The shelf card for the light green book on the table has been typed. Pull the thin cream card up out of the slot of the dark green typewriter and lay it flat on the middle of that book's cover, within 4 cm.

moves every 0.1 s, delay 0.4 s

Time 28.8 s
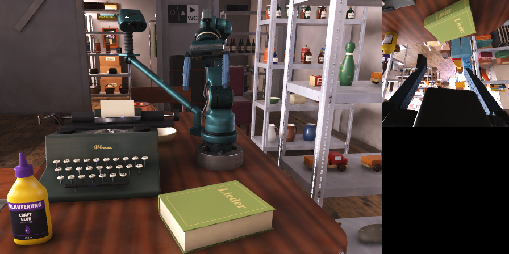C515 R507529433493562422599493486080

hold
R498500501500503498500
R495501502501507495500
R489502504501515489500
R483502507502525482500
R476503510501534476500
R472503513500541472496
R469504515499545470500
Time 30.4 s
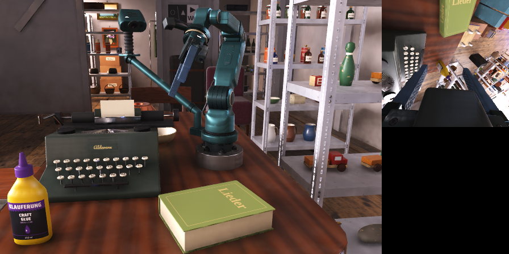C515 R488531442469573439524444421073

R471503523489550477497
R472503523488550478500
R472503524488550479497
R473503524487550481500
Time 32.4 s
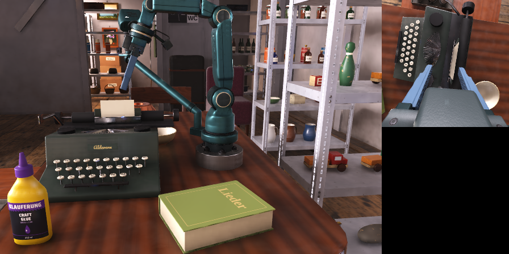C515 R449536482466594492484503599054

R498503503500500500497
R497508506
R493518509500500499487
R490525510500500500479
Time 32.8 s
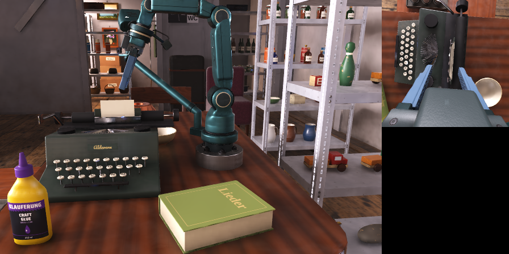C515 R448536482465594493490504599054

R489529508
R491528505500500500500
R493523502
R495517500
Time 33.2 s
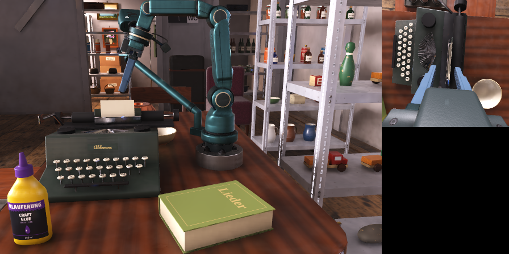C515 R447540484466594492490504599030

R496511500
R497506499
R499503500
hold
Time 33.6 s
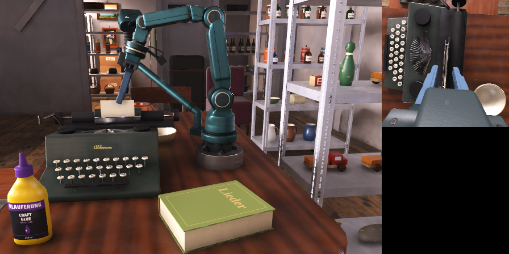C515 R444548486466594492490504599030

R500501500
R500500500500500500470
hold
hold
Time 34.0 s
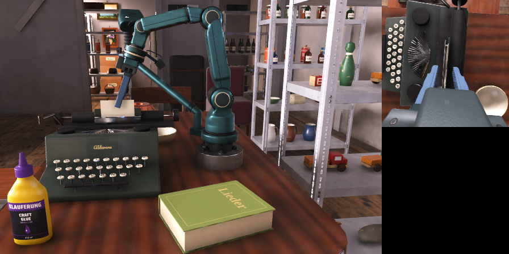C515 R443551486466594492490504599030

hold
hold
R500496500
R500491500
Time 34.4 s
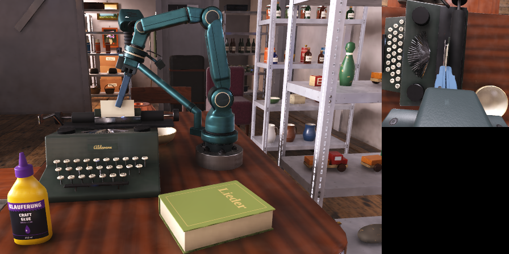C515 R443551486466594492490504599000

R500482501
R500475501
R500469502
R500468501
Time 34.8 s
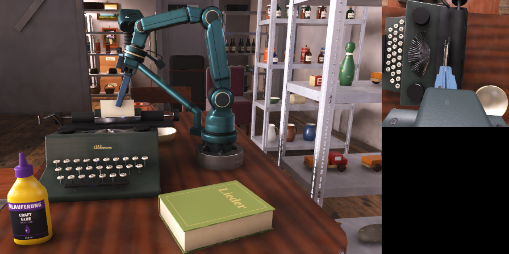C515 R443550486466594492490504599000

R500473501
R500480501
hold
R499495500
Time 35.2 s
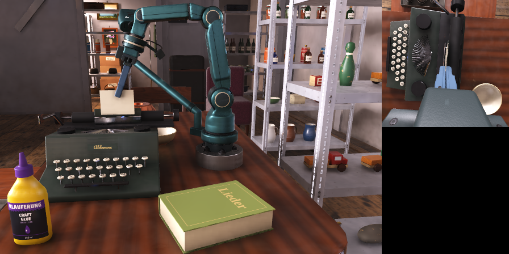C515 R443542486466594492490504599000

hold
hold
R500500500
hold
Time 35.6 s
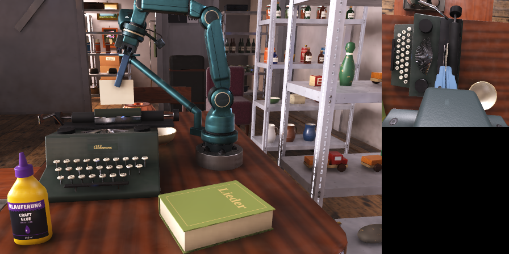C515 R443535487466594492490504599000

R501500497
R503500490
R509500478497502498500
R516501462493507495500
R523502449487513491500
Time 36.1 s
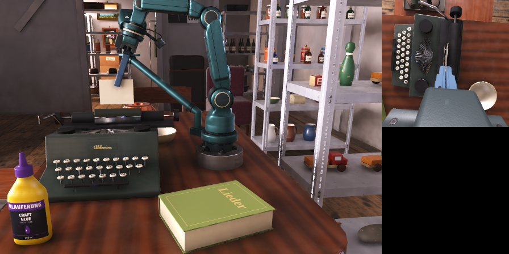C515 R443535487466594492490504599000

R528503441483519486500
R531504440481524481500
R532504442480526477500
R532505447482527475500
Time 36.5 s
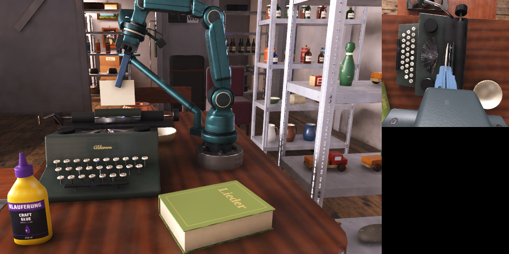C515 R445535480467594491492507599000

R531505451484527473500
R530506455488527472500
R529506457490527471500
R529507460493527470500
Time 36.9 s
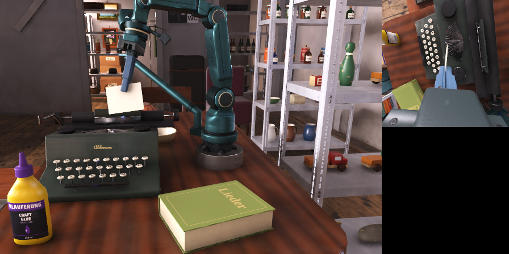C515 R455536461481596478519525595000

R529507462496527469500
R528508464499526469500
R528509466501526469500
R528510467504525468500
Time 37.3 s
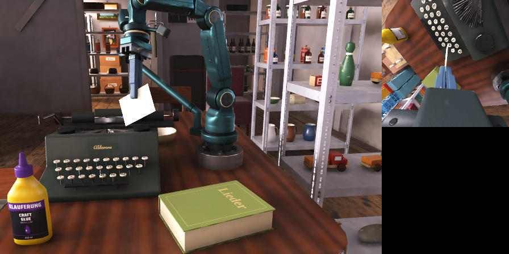C515 R465538446502594466555527579000

R528511468506524468500
R528511469509523468500
R529513470511523469500
R529514471513522469500
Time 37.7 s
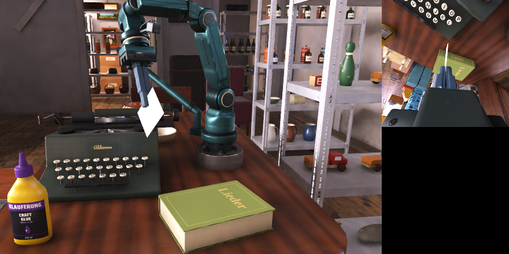C515 R474541433523589460582505557000

R529516471515521469500
R529518471517520470500
R530521472519519470500
R531525472521518471500
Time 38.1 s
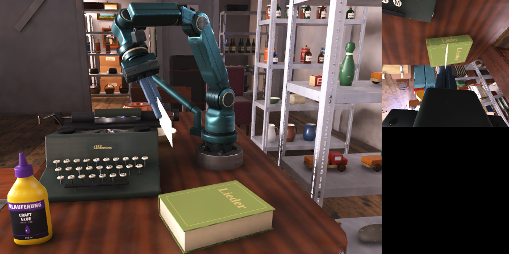C515 R484545423543580459590468531000

R532530473523518472500
R531534473524516474500
R530539475523514477500
R525539480518510481500
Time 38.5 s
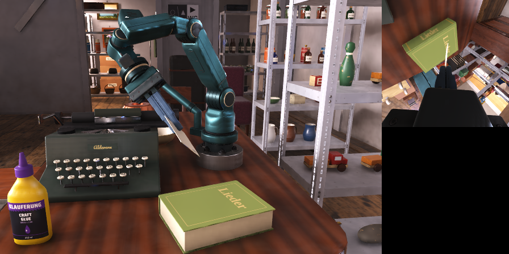C515 R493551413560570461576435502000

R519536485512507488500
R512529490507504493500
R507522494
R503514497
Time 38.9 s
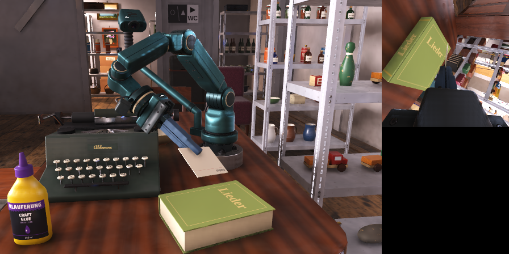C515 R503560405572560465554420474000

R501508499
hold
hold
R500500500
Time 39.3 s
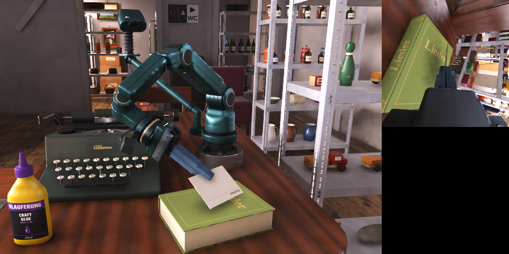C515 R509572400578553467538418458000

hold
hold
R500501500
R500502500500500501540
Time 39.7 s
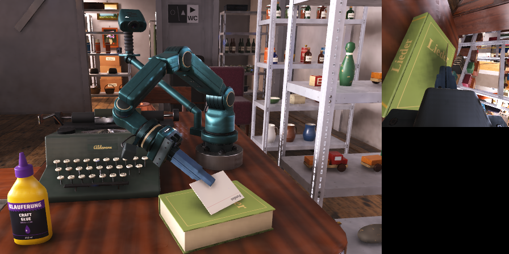C515 R509575399578553467538418458000

R500502500500500501540
R500501500500500500534
hold
hold
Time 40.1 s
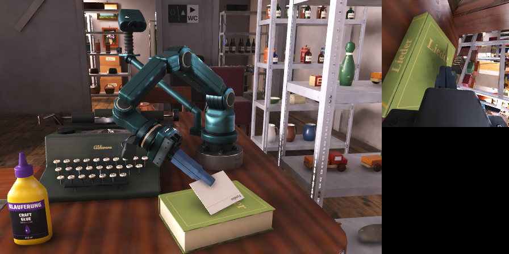C515 R509575399578554467539418458000

R497500503
R494500506
R490500510
R488499513
